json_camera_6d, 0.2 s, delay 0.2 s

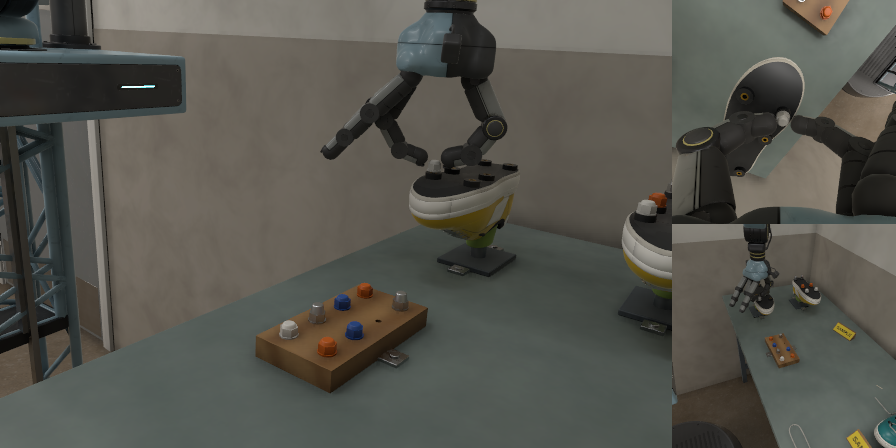R 121 -75 702, -5 95 30, -98 -10 15, 15, tips 0 -20 158, 30 125 157, 0 18 160, -30 124 157. Camera 1083, 6 -95 -30
{"arm": {"position": [0.121, -0.075, 0.702], "rotation": [-0.176, 0.291, -0.940, -0.983, -0.103, 0.152], "gripper": 0.015, "thumb": [0.000, -0.020, 0.158], "index": [0.030, 0.125, 0.157], "middle": [0.000, 0.018, 0.160], "ring": [-0.030, 0.124, 0.157]}}

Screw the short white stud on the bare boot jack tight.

{"arm": {"position": [0.121, -0.075, 0.702], "rotation": [-0.183, 0.288, -0.940, -0.982, -0.106, 0.158], "gripper": 0.006, "thumb": [0.000, -0.015, 0.158], "index": [0.030, 0.125, 0.157], "middle": [0.000, 0.013, 0.160], "ring": [-0.030, 0.124, 0.158]}}
